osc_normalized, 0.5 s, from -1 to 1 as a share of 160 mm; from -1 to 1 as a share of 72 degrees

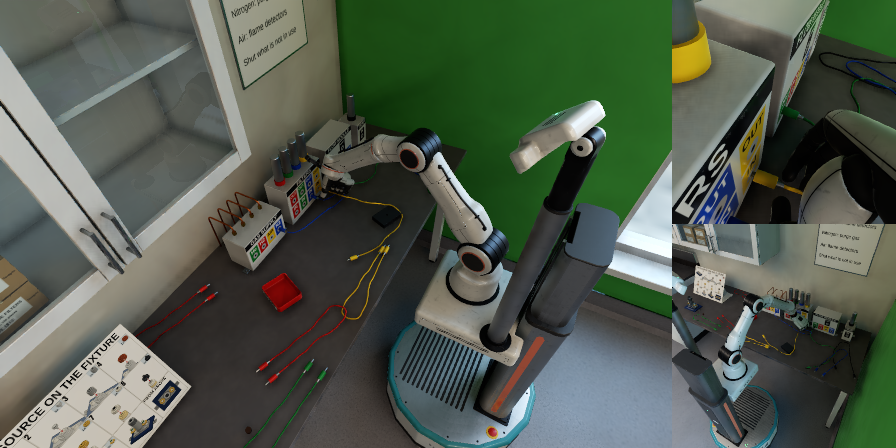R 752 -189 866, 34 19 -92, 0 -98 -20, 9, tips 24 45 155, 25 88 156, 9 61 101, -14 58 87, -31 57 79. Base. Camera -8 830 2049, 39 -55 -73, -85 -51 -7

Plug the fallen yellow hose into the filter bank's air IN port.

[0.000, 0.000, 0.000, 0.000, 0.000, 0.000, 0.99, -0.001, 0.030, 0.000, 0.000, -0.026, -0.004, 0.001, 0.002, 0.008, 0.001, -0.015, 0.042, 0.002, -0.008, 0.037, 0.000, 0.000, 0.000]
